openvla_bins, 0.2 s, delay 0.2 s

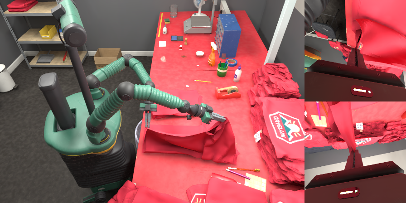R 396 98 1263, 89 28 37, -9 -67 73, 3. L -31 159 1460, -6 99 -9, 99 5 -12, 4. Base. Camera 1275, -5 -73 -68

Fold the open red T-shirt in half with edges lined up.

123 149 105 129 133 133 7 126 141 115 129 132 133 3 129 135 136
